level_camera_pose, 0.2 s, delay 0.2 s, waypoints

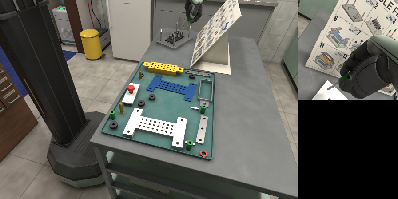R 253 364 1095, 0 100 -1, 86 -1 -50, 7, tips 20 42 148, 31 67 150, 8 69 150, -13 52 68. Camera 1370, 1 68 74, 100 -1 0
R563591524500600499586499450007t500500500i500500500m500500500r500500500

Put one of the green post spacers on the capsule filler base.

R563593524500600497586498450000t501509497i499496499m499496498r500499500
